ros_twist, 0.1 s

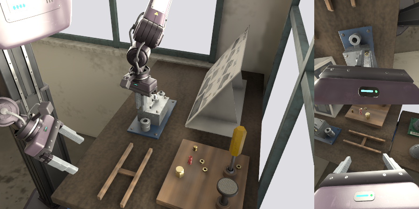R 328 -111 937, 52 44 -73, 64 -77 0, 98. L 306 204 894, 0 0 -100, -100 -3 0, 13. Base. Camera 788 -380 1463, -46 66 -60, 82 58 0

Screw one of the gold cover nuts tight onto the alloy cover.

right_twist: {linear: {x: 0.000, y: 0.000, z: 0.000}, angular: {x: 0.00, y: 0.00, z: 0.00}}
right_gripper: {position: 0.098}
left_twist: {linear: {x: 0.000, y: 0.000, z: 0.000}, angular: {x: 0.00, y: 0.00, z: 0.00}}
left_gripper: {position: 0.000}
cmd_vel: {linear: {x: 0.000, y: 0.000}, angular: {z: 0.00}}
